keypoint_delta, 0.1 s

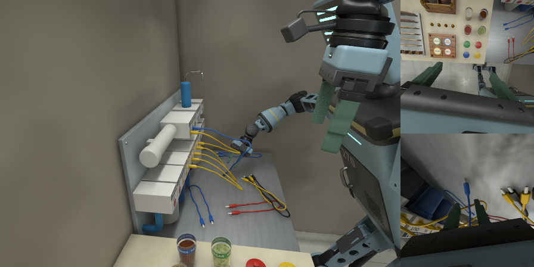R 154 608 1051, -56 69 -46, 82 55 -16, 32. L 193 132 331, -13 99 4, 32 0 95, 110. Base. Camera 693, -1 38 93, 100 3 0

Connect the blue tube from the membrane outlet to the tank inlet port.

R496507497498503504498503503 L500500500 B500500500
